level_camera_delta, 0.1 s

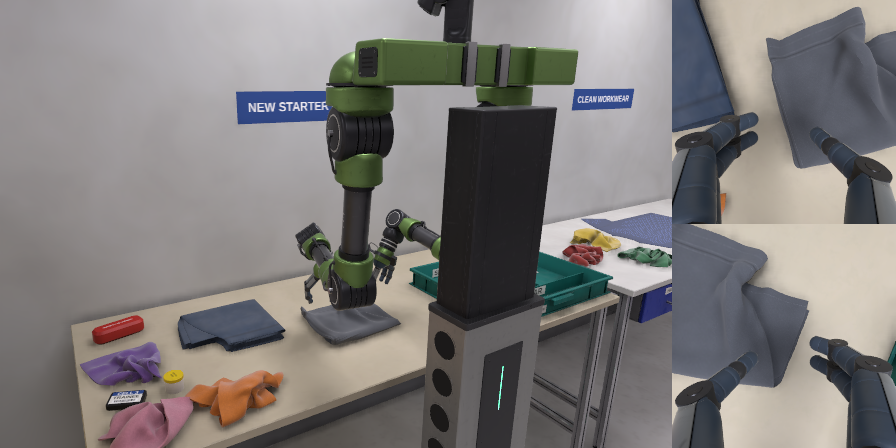R 154 685 1603, -10 96 25, 58 -14 80, 56, tips 0 -37 146, 12 36 147, -12 36 147. L -46 684 1480, -18 96 21, 98 15 16, 56, tips 0 37 146, 12 -36 147, -12 -36 147. Base. Camera 815, 0 28 96, 100 0 0

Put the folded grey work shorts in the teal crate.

R512506485504477497501t500500500i500501500m500500500 L511507485500523506501t500501500i500500500m500500500 B500500500
